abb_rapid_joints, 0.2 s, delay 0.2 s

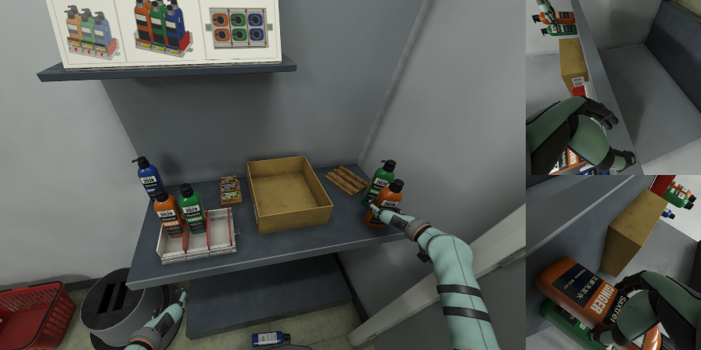R joints -6 23 30 102 89 -48 -118, 452 -497 923, 83 -48 -28, 50 86 0, 56, tips 14 8 105, 18 76 105, 4 76 105. L joints 0 50 -55 126 -20 -56 28, 332 190 810, 67 36 -65, -49 87 -3, 45, tips 13 -10 104, 17 -68 106, 3 -68 105. Torso joints 298. Base. Head -11 38. Camera 113 -17 1434, 73 -15 -67, -19 -98 1
T_ROB_R: MoveAbsJ [-5.9,23.2,29.6,102.0,89.0,-47.8,-118.1], vmax, fine, tool0;
T_ROB_R: g_MoveTo 55.5;
T_ROB_R: Set_thumb [13.8,7.9,104.6];
T_ROB_R: Set_index [18.1,75.5,105.4];
T_ROB_R: Set_middle [4.4,76.4,105.4];
T_ROB_L: MoveAbsJ [0.3,50.2,-54.7,126.0,-19.6,-56.1,27.9], vmax, fine, tool0;
T_ROB_L: g_MoveTo 45.2;
T_ROB_L: Set_thumb [12.8,-10.3,104.3];
T_ROB_L: Set_index [17.4,-67.6,105.6];
T_ROB_L: Set_middle [3.2,-68.5,105.0];
Set_torso [298.1];
Set_base [0.0,0.0,0.0];
Set_head [-11.2,37.8];

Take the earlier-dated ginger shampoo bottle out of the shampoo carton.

T_ROB_R: MoveAbsJ [-6.6,23.0,29.6,103.1,88.7,-47.8,-117.5], vmax, fine, tool0;
T_ROB_R: g_MoveTo 59.4;
T_ROB_R: Set_thumb [13.8,5.9,104.6];
T_ROB_R: Set_index [18.1,77.5,105.4];
T_ROB_R: Set_middle [4.4,78.4,105.4];
T_ROB_L: g_MoveTo 44.9;
T_ROB_L: Set_thumb [12.9,-10.4,104.3];
T_ROB_L: Set_index [17.3,-67.9,105.6];
T_ROB_L: Set_middle [3.3,-68.2,105.1];
Set_base [0.0,-0.1,0.0];
